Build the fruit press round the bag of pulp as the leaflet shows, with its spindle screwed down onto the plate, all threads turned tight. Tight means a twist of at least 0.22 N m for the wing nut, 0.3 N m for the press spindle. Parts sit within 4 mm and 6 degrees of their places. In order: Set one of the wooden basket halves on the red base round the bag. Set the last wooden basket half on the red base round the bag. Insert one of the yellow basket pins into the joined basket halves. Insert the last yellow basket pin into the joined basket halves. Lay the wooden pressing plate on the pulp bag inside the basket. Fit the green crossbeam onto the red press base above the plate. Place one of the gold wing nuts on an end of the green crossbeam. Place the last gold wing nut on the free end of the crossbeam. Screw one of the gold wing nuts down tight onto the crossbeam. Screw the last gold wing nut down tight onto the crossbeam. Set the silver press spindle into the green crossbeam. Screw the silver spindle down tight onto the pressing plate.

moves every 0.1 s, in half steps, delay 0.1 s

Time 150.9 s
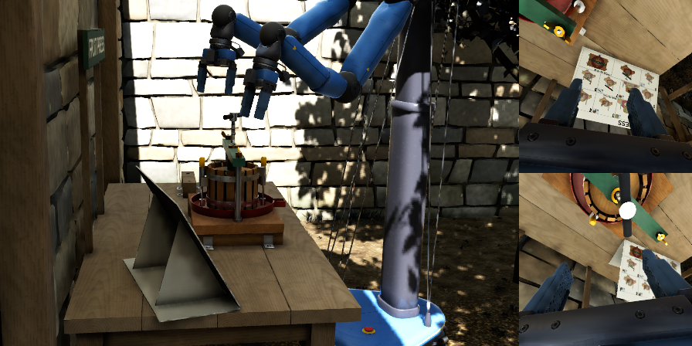C512 R467550770489598482585500447094e524513840 L497564714477595480556496417062e568546767

R493466506
hold
hold
hold
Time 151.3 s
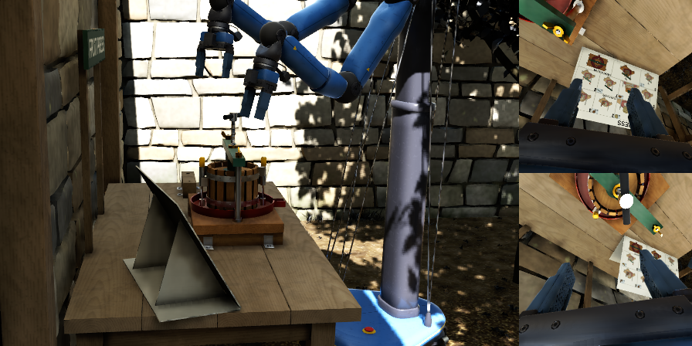C512 R466541771489598482585500447088e522509839 L497564714477595480556496417062e568546767

hold
R500500500
hold
hold
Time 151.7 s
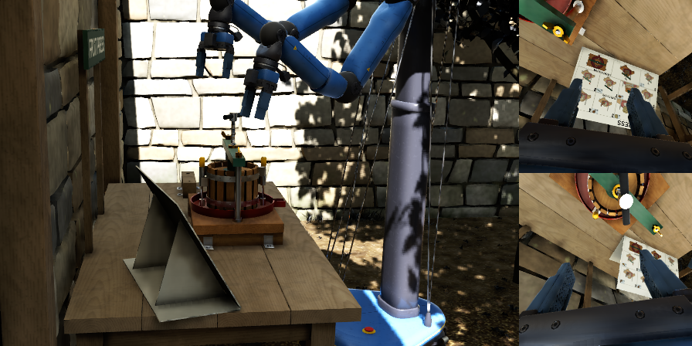C512 R466541771489598482585500447088e522509839 L497564714477595480556496417062e568546767

hold
hold
hold
hold
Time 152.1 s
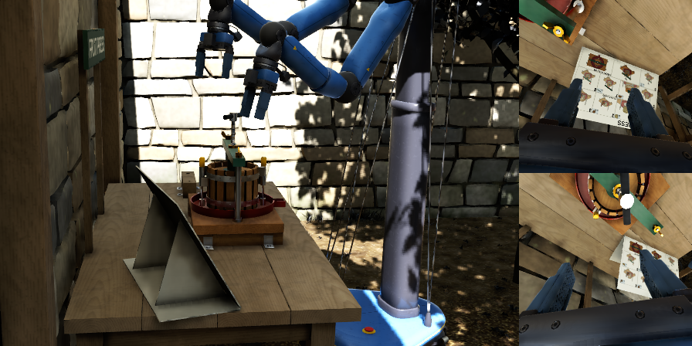C512 R466541771489598482585500447088e522509839 L497564714477595480556496417062e568546767

hold
hold
hold
hold
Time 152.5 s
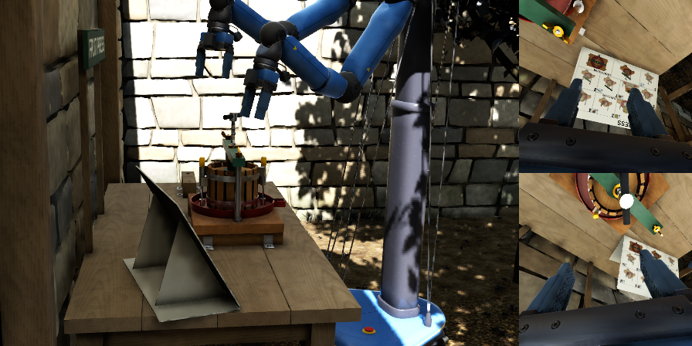C512 R466541771489598482585500447088e522509839 L497564714477595480556496417062e568546767

hold
hold
hold
hold
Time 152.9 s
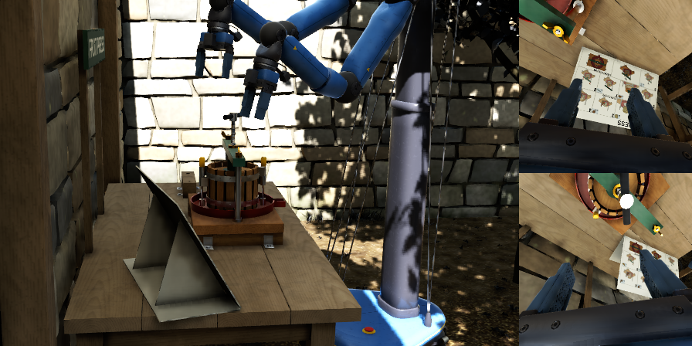C512 R466541771489598482585500447088e522509839 L497564714477595480556496417062e568546767

done
